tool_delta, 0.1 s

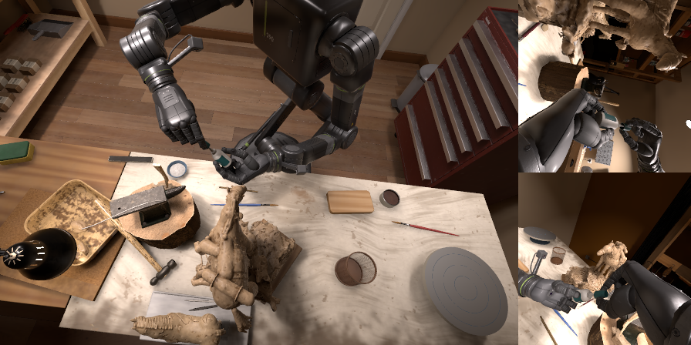R -104 489 338, 34 91 -24, 32 -35 -88, 3, tips 15 34 124, 16 60 125, 6 45 63, -10 43 56, -22 41 51. L -61 548 331, -76 -63 15, 52 -44 73, 13, tips 15 -28 124, 16 -66 125, 6 -45 63, -10 -43 56, -22 -42 51. Camera 785, 5 88 47, 100 -6 0

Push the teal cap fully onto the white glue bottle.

R503500511500500500497t501510497i501489497m500500500r500500500l500500500 L500500500500500500487t501483495i502516496m500500500r500500500l501501501
